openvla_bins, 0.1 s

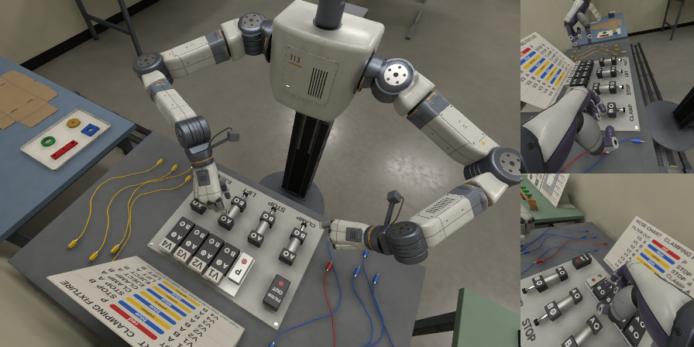R -95 85 765, 31 54 78, 0 82 -57, 20, tips 15 22 124, 15 71 126, 6 44 74, -10 40 66, -21 39 60. L 225 161 788, 4 19 98, 99 12 -6, 17, tips 17 -25 107, 17 -69 107, 6 -44 74, -10 -40 66, -21 -39 60. Base. Camera 897, 3 -57 -82

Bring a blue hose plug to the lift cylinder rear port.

128 128 128 128 128 128 53 128 128 128 128 128 128 128 128 128 128 128 128 128 128 128 129 134 142 130 134 140 45 128 128 128 128 128 128 128 128 128 128 128 128 128 128 128 128 128 128
